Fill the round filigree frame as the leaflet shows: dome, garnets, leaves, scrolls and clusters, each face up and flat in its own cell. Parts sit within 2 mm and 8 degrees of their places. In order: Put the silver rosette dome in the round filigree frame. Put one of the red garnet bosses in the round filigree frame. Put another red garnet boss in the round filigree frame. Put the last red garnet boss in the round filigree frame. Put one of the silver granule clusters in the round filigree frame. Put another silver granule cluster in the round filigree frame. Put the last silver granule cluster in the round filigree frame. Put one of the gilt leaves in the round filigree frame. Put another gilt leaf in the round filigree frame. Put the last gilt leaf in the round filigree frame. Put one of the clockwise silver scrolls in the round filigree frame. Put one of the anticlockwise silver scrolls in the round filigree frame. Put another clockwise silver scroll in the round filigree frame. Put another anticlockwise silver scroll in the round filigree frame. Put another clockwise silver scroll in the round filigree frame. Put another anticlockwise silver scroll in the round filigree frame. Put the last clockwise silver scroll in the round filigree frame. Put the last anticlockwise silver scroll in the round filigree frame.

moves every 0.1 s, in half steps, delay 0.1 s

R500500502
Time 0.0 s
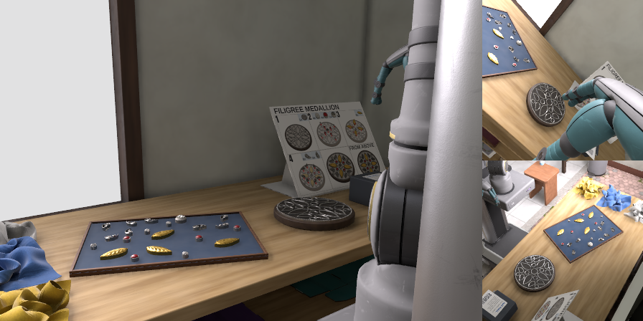C512 R574514445500600500444500583081t513490603i518589604m503589605e553472358

Rm500499500
Ri498500500m500484499
Ri496500500m500463488
Ri496500500m501452468
Ri497500500m502463463
Rm502482471
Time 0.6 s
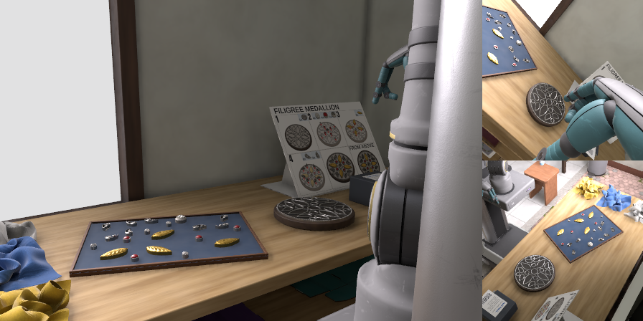C512 R574514445500600500444500583065t513490603i514589604m504546586e553472358

Rm501495487
Rm500498494
Rm500500496
B504497500
B514490500
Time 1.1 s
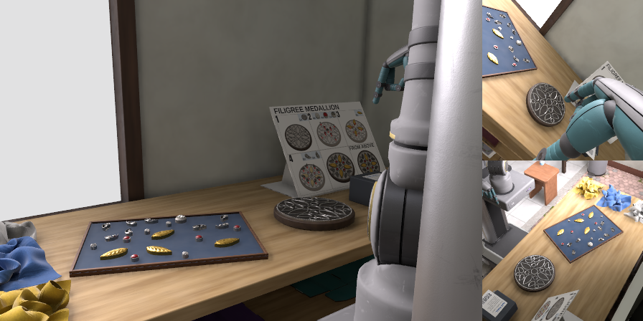C512 R574514445500600500444500583061t513489603i513589604m505536564e553472358

B527481501
B538472501
B545467501
B547466501
B543469502
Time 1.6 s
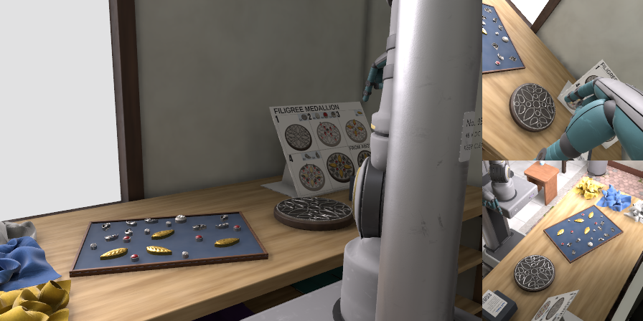C512 R575514466500600500443500582061t513489603i513589604m505537563e553472375

B535475502
B523483501
hold
hold
hold
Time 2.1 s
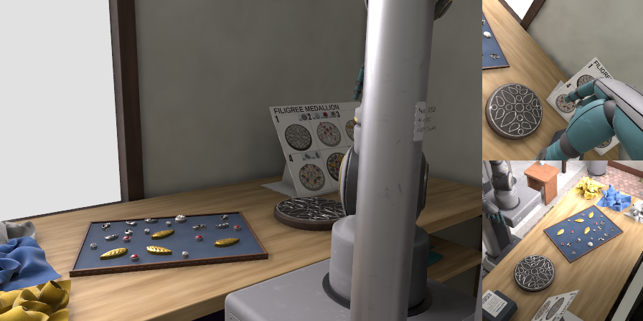C512 R575514482500600500443500582061t513489603i513589604m505537563e554472394

hold
hold
E504504
E523520
E551544
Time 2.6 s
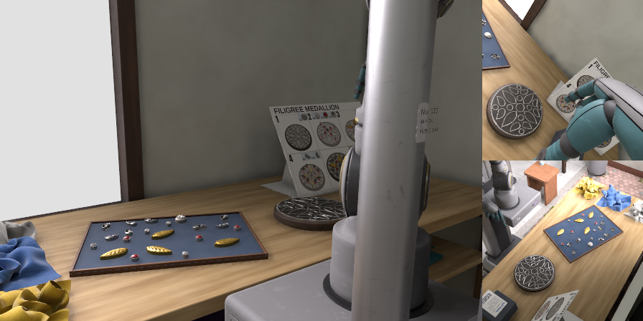C512 R575514481500600500443500582061t513489603i513589604m505537563e554472394

E574563
E577566
E557549
hold
hold
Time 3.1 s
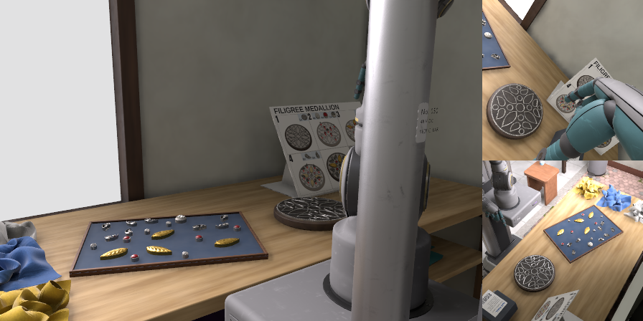C512 R575514481500600500443500582061t513489603i513589604m505537563e554472394

hold
hold
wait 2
R492504503t500502501i500498501
R483510504500498500500t500507501i499493501
R465520507t500511501i499489501
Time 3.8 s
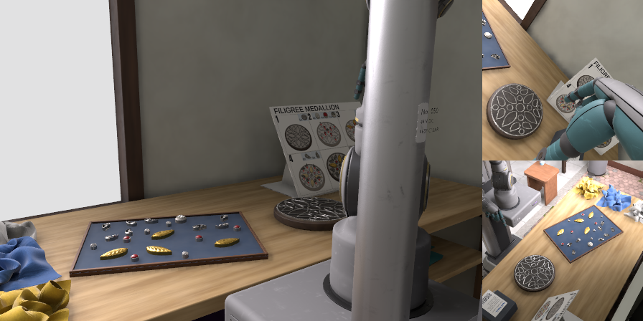C512 R574514481500600500443500582060t513490603i513588604m505537563e554472393

R445532508500494500500t500512501i500488501
R419546513500492500500i500492499
R399560516500490500500t500507499i500492499
R385570519500490500500t500504498i500490499
R374576519500490500500t500507499i500495500
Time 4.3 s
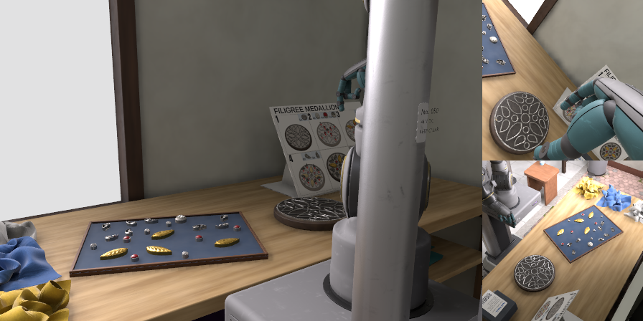C512 R562522483500600500440500580037t513504605i513572605m505537563e552472392

R370580519502488501500t500509500i500495500
R368580518502488501500t500503500i500496500
R367582520502488501500t500511499i501486498m500500498
R367580520502488501500t500502500i500498500m500500499
R367582520501488503500t500507499i500494499
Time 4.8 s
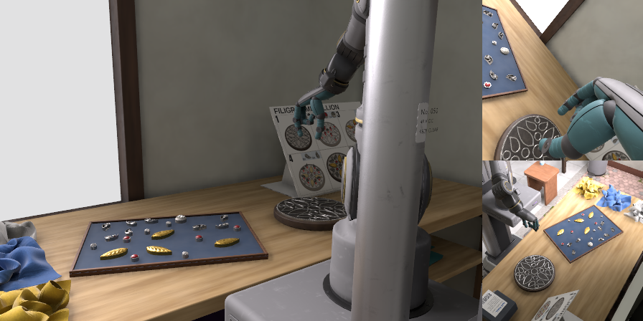C512 R538537487500600501434500575021t513514604i513559604m505537562e550472393

R368580518501488503500t500499500i500506501m500500501
R368580518499488502500
R367580520500488500500
R367580520502488501500
R366580522502488501500
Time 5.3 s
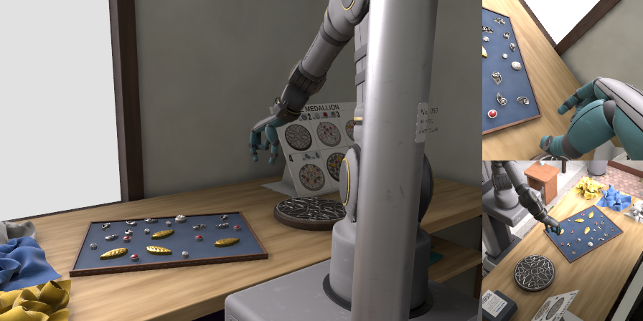C512 R513552490499600500428500570023t513515604i513564605m505537562e549473403

R369580521502490501500
R367580520502488501500
R367582520501488503500
R369582521501488503500
R373578520501490503500
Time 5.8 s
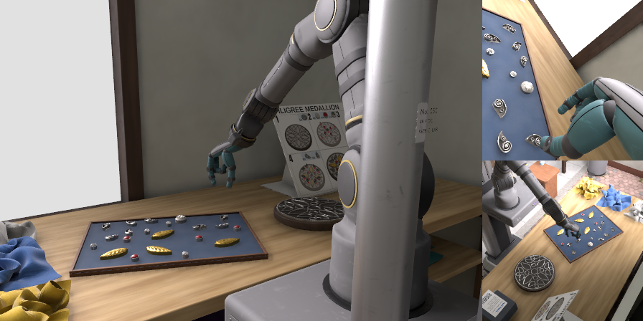C512 R488567494499600500423499564023t513515604i513564605m505537562e543480418

R380574519502490501500
R396566517502490501500
R417558514502492501500
R446544511
R471532508
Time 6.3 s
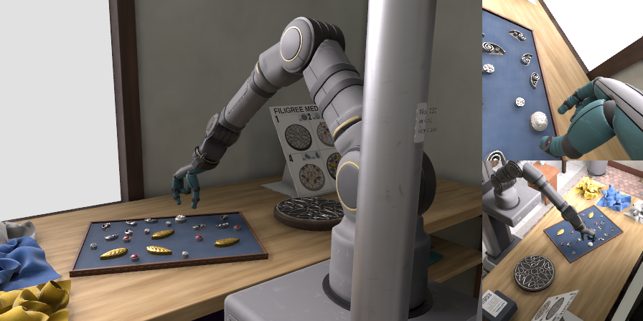C512 R467580497499600500419499559023t513515604i513564605m505537562e531491430

R488520504
hold
hold
hold
hold
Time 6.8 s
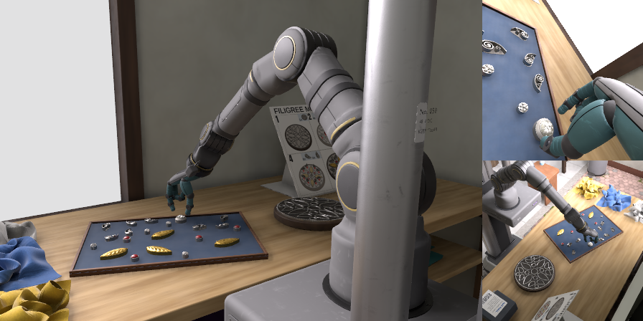C512 R464584498498600501419498558023t513515604i513564605m505537562e529495432

hold
R502498501
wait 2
R502504501
R502510501
R502522501
R502530501
R502530501
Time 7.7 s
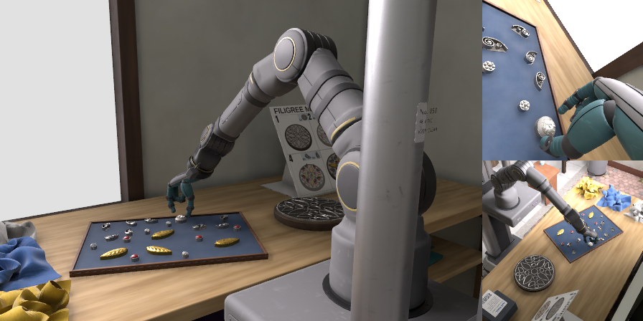C512 R465586498498600501419498558023t513515604i513564605m505537562e529495433

R502524501
hold
hold
hold
Rt500503500i500498500
Rt500505500i500495500
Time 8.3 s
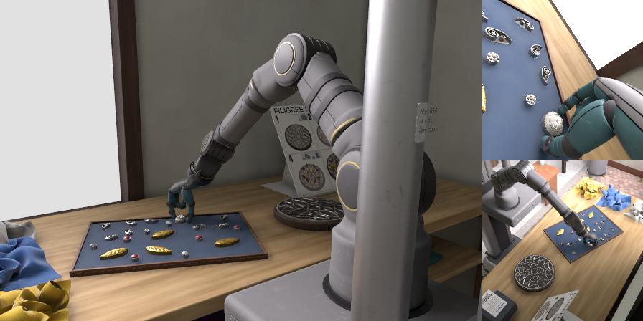C512 R465589498498600501419498558023t513515604i513564605m505537562e529497435

hold
Ri500496500
Rt500504500i500496500
Ri500496500
Rt500504500
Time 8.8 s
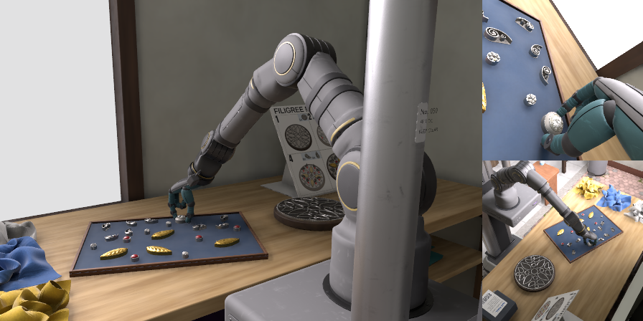C512 R465589498498600501419498558017t513518604i513558605m505537562e529497435

Rt500504500
Rt500501500
R500494500t500504499i500496499m500500499
R500484500m500500497
R506462502502506501500t500505499i500496499
R518442503502512501500m500500497
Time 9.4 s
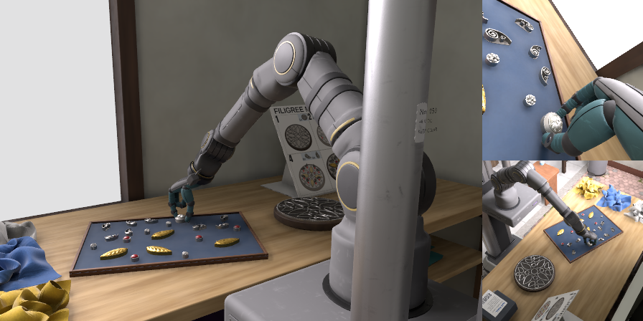C512 R465588498498600501419498558015t513519604i513556605m505537561e529497434

R549432507500522500500m500500498
R583434514500530500500m500500498
R615452518500538500500
R637472523500540500500
R650488523500542500500
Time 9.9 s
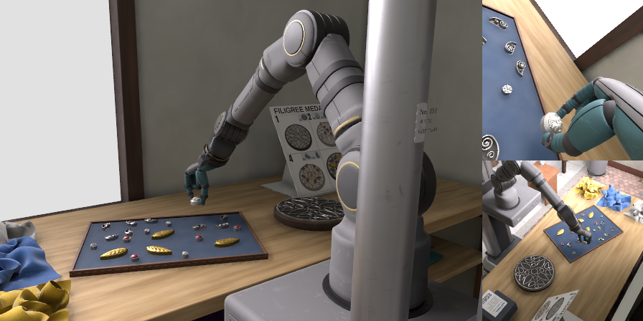C512 R477577500498600502429497571015t513519604i513556605m505537558e532489428

R656496526498542499500
R656500524498542499500
R656500524498542499500
R656500524500542500500
R656500524500544500500
